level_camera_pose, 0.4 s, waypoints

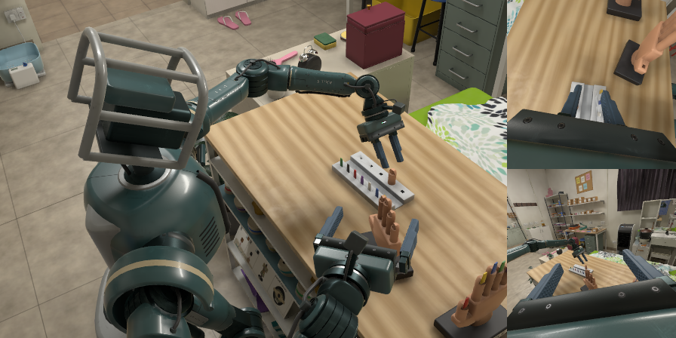R 130 637 575, 44 7 90, 89 -13 -43, 110. L 278 962 1080, 27 80 -54, -90 1 -44, 36. Base. Camera 1878, -6 66 75, 100 10 0
R532659394544507590589487457110 L569741520527580446410501456036 B500500500

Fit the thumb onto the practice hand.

L573748530530580448414500450036
